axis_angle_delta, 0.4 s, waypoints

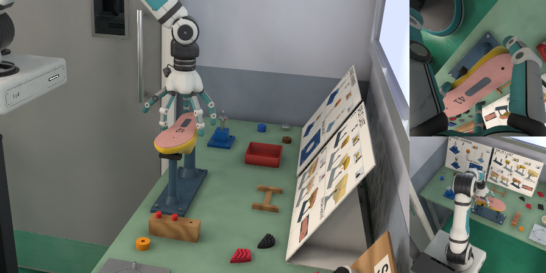R 558 133 1040, 0 -2 -100, 99 -14 0, 158, tips 0 -119 127, 79 -27 148, 49 68 147, -51 75 145, -65 -22 147. Base. Camera 924 -1108 1521, -22 90 -37, 97 25 3

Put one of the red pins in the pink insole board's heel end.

position: 0.0 -0.1 1.9; thumb: 0.0 0.0 0.1; index: 0.1 0.1 -0.1; middle: 0.0 0.0 0.0; ring: -0.1 0.1 0.0; little: -0.1 0.1 0.0
